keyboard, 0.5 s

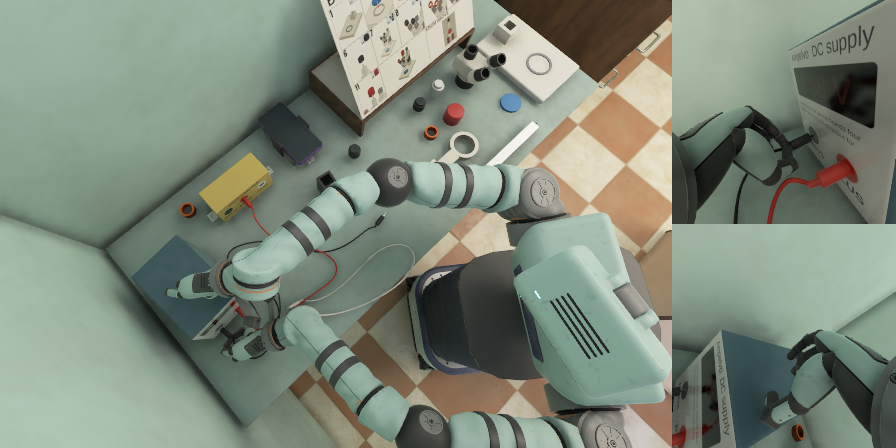R -264 769 70, -29 96 -1, -96 -29 -4, 33, tips 13 8 92, 13 71 93, 5 36 63. L -221 902 -20, -57 80 20, 63 26 74, 0, tips 15 -32 90, 16 -45 92, 6 -38 53. Base. Camera 940, 1 96 26, 100 -1 0

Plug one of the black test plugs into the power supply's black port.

R> d1 f17 L> a3 s2 thumb 0 4 3 index -1 -3 2
